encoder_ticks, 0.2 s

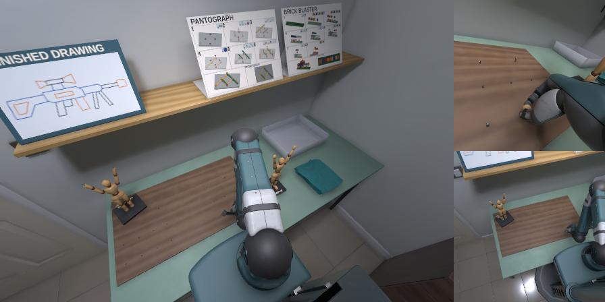R joints 22 75 139 -76 34, 367 -88 28, 29 25 -92, 66 -75 0, 0, tips 15 36 125, 16 60 126, 6 44 68. Torso joints 755. Base. Head -28 47. Camera 11 136 947, 61 -32 -73, -46 -89 0
2294,2898,3624,1185,2438,0,15,36,125,16,60,126,6,44,68,755,0,0,2048,1735,2581

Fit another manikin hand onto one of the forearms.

2296,2908,3624,1167,2470,0,16,42,123,17,54,124,6,44,69,755,0,0,2048,1735,2581
